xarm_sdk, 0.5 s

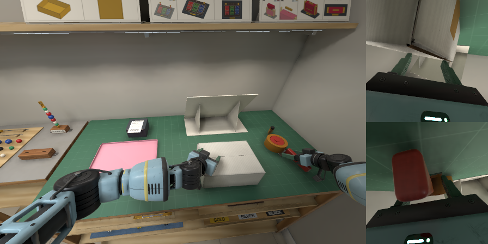R 574 -627 25, 77 15 -62, -19 98 0, 70. L 522 -151 119, 72 -53 -45, 59 81 -1, 75. Base. Camera 133 -5 627, 78 -5 -62, -6 -100 0
right.set_servo_cartesian([573.5, -626.9, 24.8, 179.8, 52.0, -169.3])
right.set_gripper_position(541)
left.set_servo_cartesian([521.8, -151.3, 118.8, -179.0, 63.1, 144.6])
left.set_gripper_position(579)
base.move(0.0, 0.0, 0.0)

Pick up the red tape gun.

right.set_servo_cartesian([575.3, -626.4, 22.8, 180.0, 52.0, -169.3])
right.set_gripper_position(232)
left.set_servo_cartesian([521.0, -150.9, 111.6, -178.1, 62.1, 145.6])
base.move(0.0, 0.1, 0.0)
